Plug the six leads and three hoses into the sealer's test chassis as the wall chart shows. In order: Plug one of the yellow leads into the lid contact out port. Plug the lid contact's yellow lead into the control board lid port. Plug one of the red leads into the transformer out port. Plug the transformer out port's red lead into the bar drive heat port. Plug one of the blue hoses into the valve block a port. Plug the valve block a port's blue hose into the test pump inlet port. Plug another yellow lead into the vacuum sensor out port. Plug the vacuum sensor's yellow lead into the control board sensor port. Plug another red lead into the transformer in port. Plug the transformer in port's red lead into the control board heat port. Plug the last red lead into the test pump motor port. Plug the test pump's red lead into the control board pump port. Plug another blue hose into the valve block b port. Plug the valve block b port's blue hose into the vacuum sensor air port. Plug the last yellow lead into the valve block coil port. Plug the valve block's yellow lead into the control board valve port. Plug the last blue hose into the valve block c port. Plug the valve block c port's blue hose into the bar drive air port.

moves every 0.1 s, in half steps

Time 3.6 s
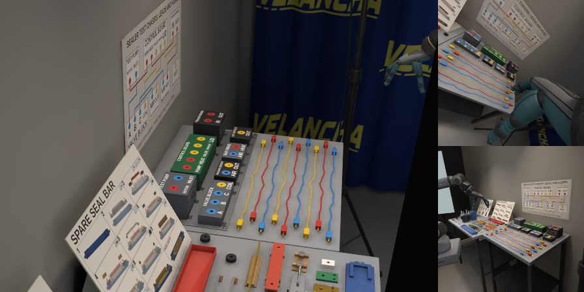C526 R631658664500600500416500554081t513490603i518589604m503590605e698631590

R498500501
Rm500499500
Ri498500500m500484499
R500500503i496500500m500463488
Ri496500500m501452468
Ri497500500m502463463
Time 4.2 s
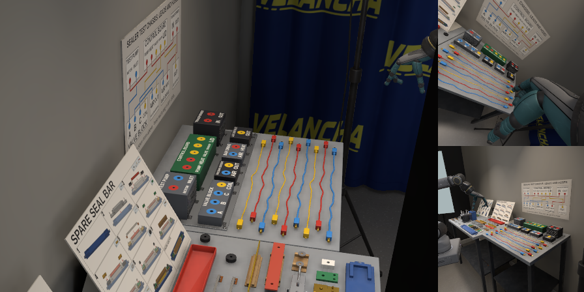C526 R631658664500600500416500554065t513490603i514589604m504546586e698631590

Rm502483472
hold
Rm500498494
Rm500500496
R498494501
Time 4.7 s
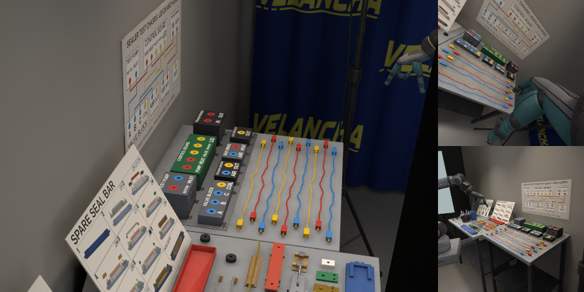C526 R631658664500600500416500554061t513489603i513589604m505537564e698631590

R498480501m500500498e500482500
R498464501e500464500
R500452503e500448500
R500454503e500448500
R500466503e500464500
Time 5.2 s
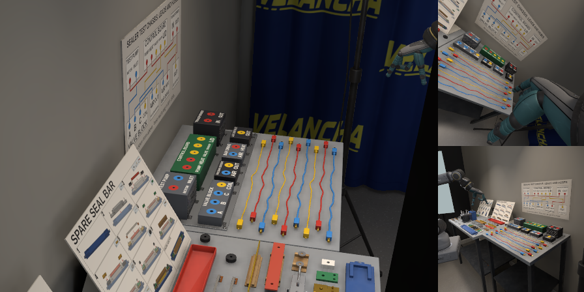C526 R631651664500600500416500554061t513489603i513589604m505536562e697625590

hold
hold
hold
hold
hold
B503497503
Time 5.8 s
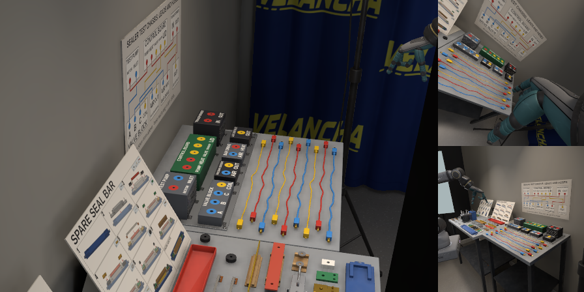C526 R631650664500600500416500554061t513489603i513589604m505536562e697623590

B511491510
B521483518
B530476526
B538469534
R500500503 B545464540
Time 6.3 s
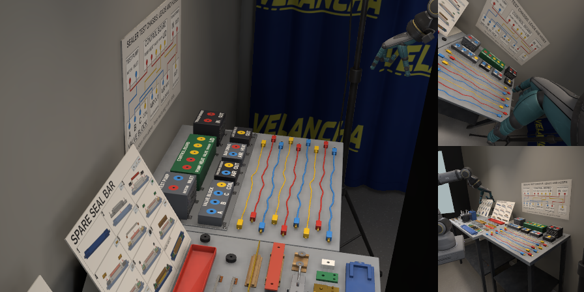C526 R620650674500600500412500547061t513489603i513589604m505536562e693623604

B550460545
B554458548
B556457549
B556457549
B554458547
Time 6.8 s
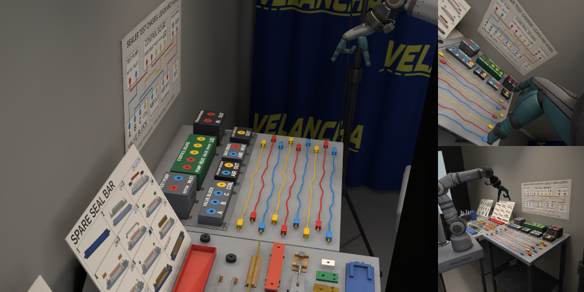C526 R595650692500600500405500532061t513489603i513589604m505536562e680623634

B550461544
B544465539
B536470533
B528477526
B519485517
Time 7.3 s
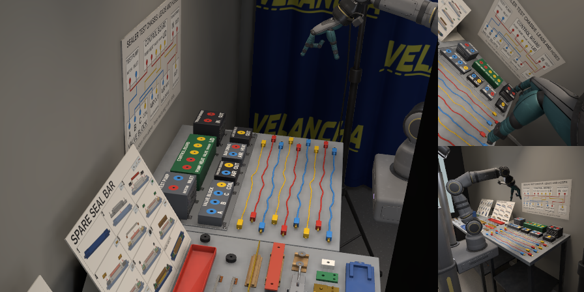C526 R576650703500600500402500520061t513489603i513589604m505536562e666623656

B510492508
hold
hold
hold
hold
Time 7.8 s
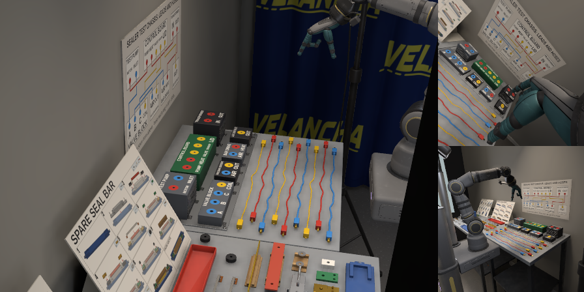C526 R574650703500600500402500519061t513489603i513589604m505536562e664623659

hold
hold
R495508504502500499500t500502500i500499500
R489522510506500498500t500507501i500494501
R479546519512500498500t500512501i500488501
R467570529520500496500t500515501i500485501
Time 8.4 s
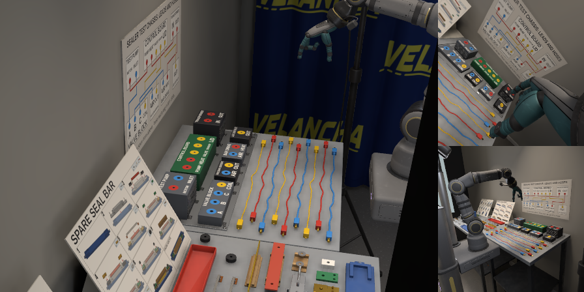C526 R573654705501600503402500520047t513498604i513580605m505536562e663623659

R458594539526500496500t500513500i500486500
R451610545532500494500t500512500i500487500
R446622549534500493500t500513500i500488500
R444626549534500493500t500513500i500488500
R443630552535498493500t500510500i500495500
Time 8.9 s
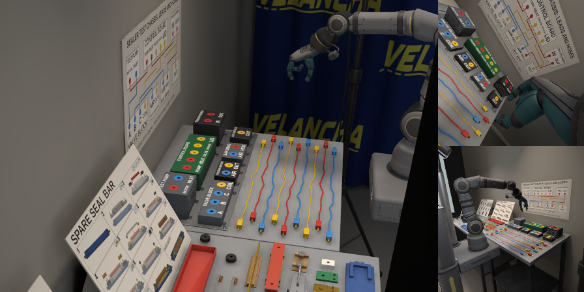C526 R564675714505597523402501520019t513517605i513560605m505536562e657621662

R443632552536498495500t500504500i500495500
R443632552538498494500t500503500
R443630550536498495500t500503499i500495499
R444628548534498495500t501519494i502481494m500500498
R443626546532498496500t500503499i500497499m500501500
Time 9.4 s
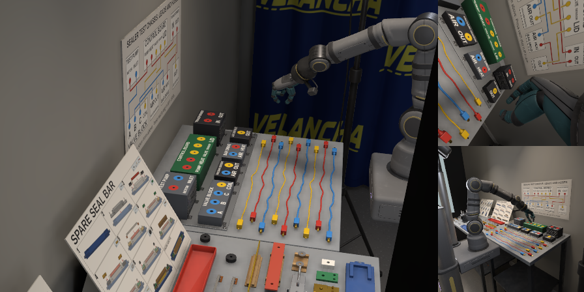C526 R554699725510589545402501520001t513529602i514548603m505536561e641621670

R445626543532498496500t501513496i501489496m500500498
R446624542532498496500t499491503i498510503m500500501
R450620539532496496500e385550541
R455616536531496498500
R463608529527496498500i500504501
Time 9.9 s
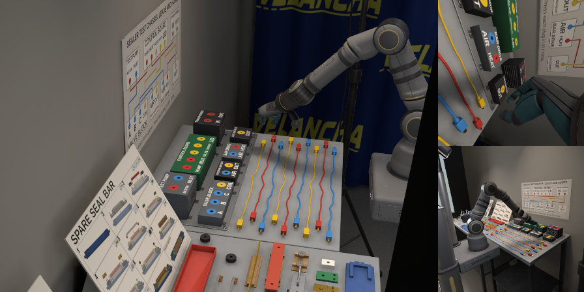C526 R545722733513578561402502519011t512523605i513556605m505536562e621628680

R471596522523498499500
R480574515519498500500
R486552509513500500500
R491530505
R495516504504500501500
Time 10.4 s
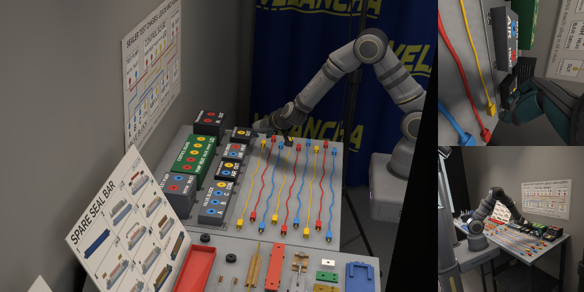C526 R542734735514571569402500519012t512522605i513556605m505536562e609637685

hold
hold
hold
hold
R503506503498498501500t501502500i500499500
R506512504496496499500
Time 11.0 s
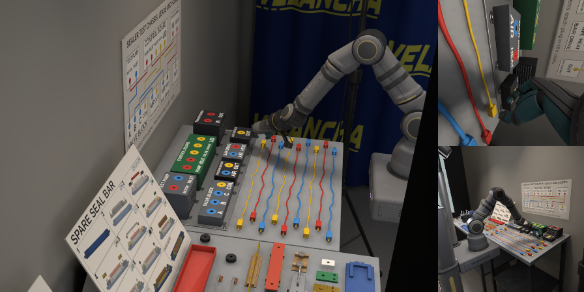C526 R542735736513571569402500518011t513522605i513556605m505536562e608638685

R509522508494492500500t500502500
R509530510494490500500
R507534510
R506532511496494501500t500503500i500497500
R502524508t500506500i500495500
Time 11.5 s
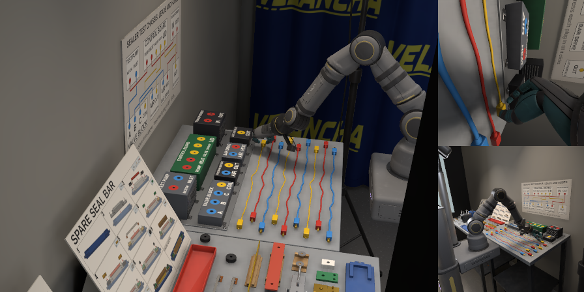C526 R543740737510573567401500514008t513525605i513554605m505536562e608639689

R502516506
Rt500506500i500495500
R499504503t501505499i501495499
Rt502513495i502487495m500500498
Rt503521491i504479491m500500497
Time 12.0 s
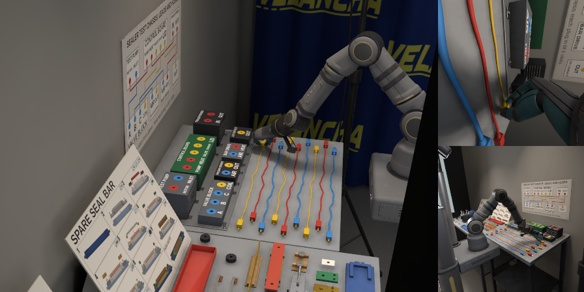C526 R543742738509573567401500513003t512528605i513551605m505537561e607640690

Rt503523490i504478490
Rt503524490m500500497
R500500500t503523490m500500497
R500494500498500501500
R500486500496500501500m500500497
R501472502490500503500
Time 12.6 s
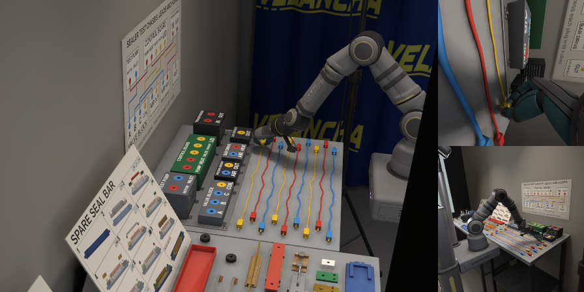C526 R543741738509574566401500513002t512529604i513551605m505537556e608640690

R499458503486502502500
R496448506477504505500i504478490m500500498
R492444509468504506500
R489448512461506508500
R488454514455506510500m500501498
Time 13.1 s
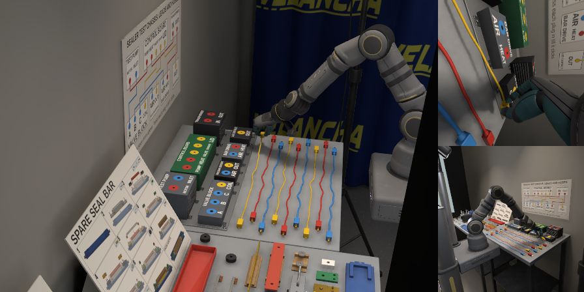C526 R542732738508585552401499516002t512529604i514551605m506537554e613635688

R486460515454506513500
R482462516452506513500
R482464516452506513500e483504478
R480464517450506514500e482508489
R480466517450506514500
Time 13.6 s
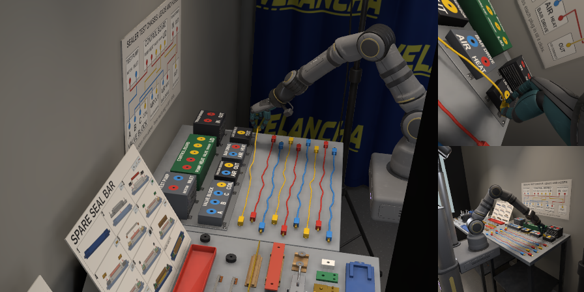C526 R539726740501597523402496521002t512529604i514551605m505538552e612634685

R483470518450506514500
R481474521449506512500
R478476522449506512500
R476478523449506512500
R474480523450506514500
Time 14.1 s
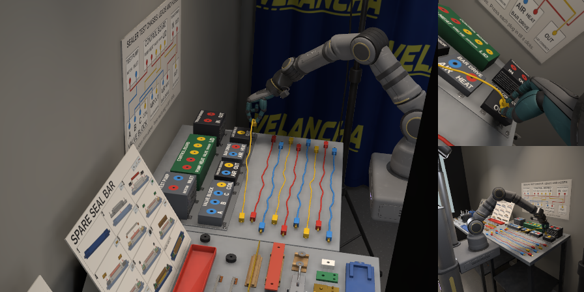C526 R535721743493599491404496526002t512529604i514551605m505538552e609639690

R474482523450506514500
R476484523450506514500t505522491
R476484523449508512500
R476486523449508512500
R476490523451506512500
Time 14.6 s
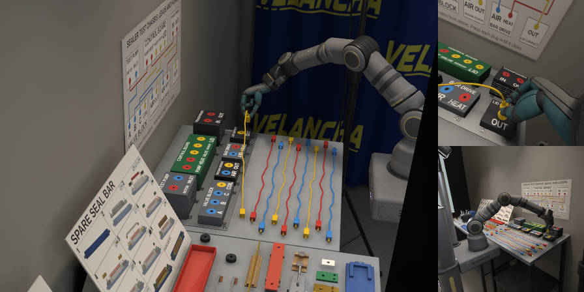C526 R529718746484590460405498532002t513529604i514551605m505538552e607648700

R475496521454506513500
R478510517458506512500
R480524515462506512500
R484538509468504510500
R486546509475504508500
